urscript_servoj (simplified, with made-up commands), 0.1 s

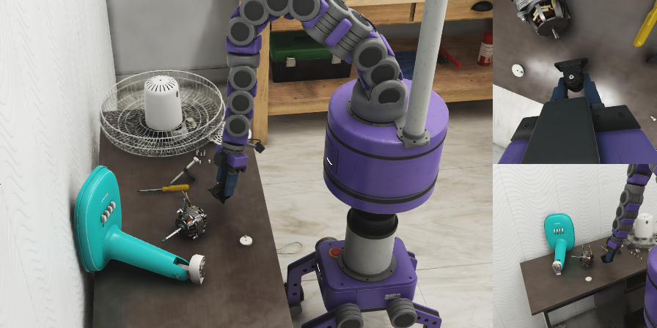R joints -1 17 14 32 -12 -3 -38, 480 47 64, 22 25 -94, 48 -87 -12, 33. Torso joints 128. Base. Camera 625 1702 1500, -10 -77 -63, -99 12 0
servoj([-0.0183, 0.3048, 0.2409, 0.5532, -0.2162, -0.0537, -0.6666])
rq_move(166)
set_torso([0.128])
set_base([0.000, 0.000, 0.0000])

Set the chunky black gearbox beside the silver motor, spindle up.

servoj([0.0256, 0.3201, 0.3131, 0.5750, -0.3782, -0.1190, -0.7738])
rq_move(254)
set_base([0.000, 0.000, -0.0001])
